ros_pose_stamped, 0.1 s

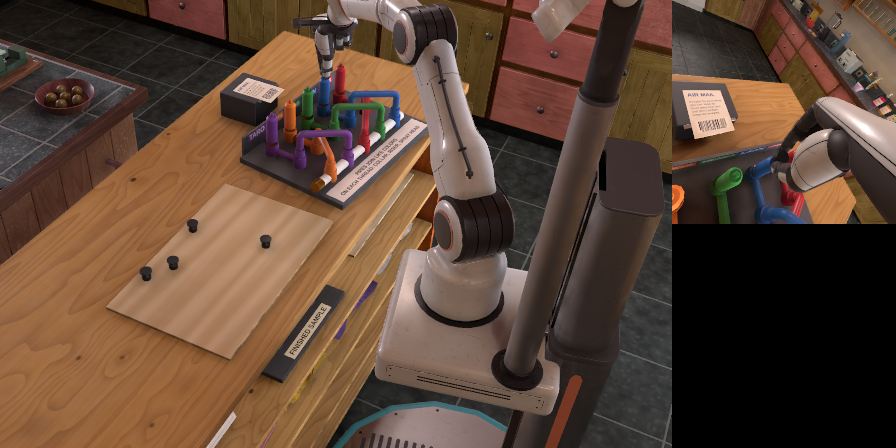R 497 -682 156, -2 -4 -100, 43 -90 3, 3, tips 22 50 176, 22 85 178, 9 64 89, -14 61 79, -31 60 72. Base. Camera 84 1125 1234, 15 -74 -65, -97 -23 5
pose: {position: {x: 0.4970, y: -0.6823, z: 0.1565}, orientation: {x: 0.975, y: 0.220, z: -0.014, w: 0.018}}
gripper: {position: 0.0033}
thumb: {thumb_x: 0.0219, thumb_y: 0.0495, thumb_z: 0.1761}
index: {index_x: 0.0222, index_y: 0.0847, index_z: 0.1778}
middle: {middle_x: 0.0094, middle_y: 0.0636, middle_z: 0.0893}
ring: {ring_x: -0.0144, ring_y: 0.0612, ring_z: 0.0793}
little: {little_x: -0.0312, little_y: 0.0598, little_z: 0.0719}
base: {forward: 0.0000, left: 0.0000, turn_left: 0.000}

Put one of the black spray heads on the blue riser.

pose: {position: {x: 0.4964, y: -0.6824, z: 0.1511}, orientation: {x: 0.975, y: 0.219, z: -0.014, w: 0.021}}
gripper: {position: 0.0000}
thumb: {thumb_x: 0.0228, thumb_y: 0.0602, thumb_z: 0.1732}
index: {index_x: 0.0241, index_y: 0.0741, index_z: 0.1746}
middle: {middle_x: 0.0092, middle_y: 0.0630, middle_z: 0.0899}
ring: {ring_x: -0.0148, ring_y: 0.0617, ring_z: 0.0790}
little: {little_x: -0.0305, little_y: 0.0594, little_z: 0.0723}
